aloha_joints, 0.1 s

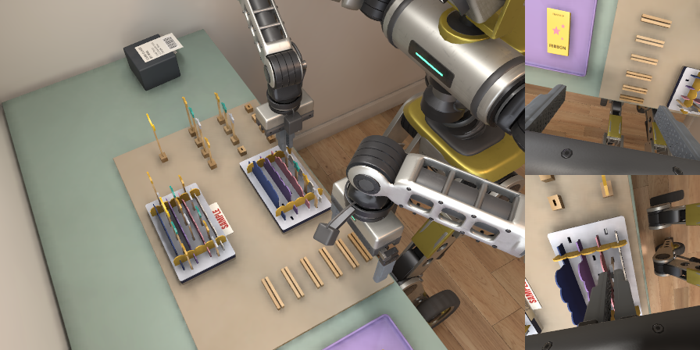R joints 111 38 -112 122 -80 74 -10, 352 -121 110, 0 0 -100, -100 0 0, 6. L joints 118 50 -102 109 -70 93 -124, 404 207 221, 0 0 -100, -2 -100 0, 110. Torso joints 379. Base. Camera 684 481 920, -24 -55 -80, -88 47 -6
[2.058, 0.879, -1.780, 1.902, -1.227, 1.630, -2.157, 1.00, 1.945, 0.666, -1.960, 2.133, -1.399, 1.287, -0.182, 0.05, 0.379, 0.000, 0.000, 0.000]

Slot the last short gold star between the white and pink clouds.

[2.059, 0.878, -1.780, 1.902, -1.227, 1.631, -2.157, 1.00, 1.990, 0.756, -1.946, 2.167, -1.362, 1.337, -0.238, 0.18, 0.379, 0.000, 0.000, 0.000]
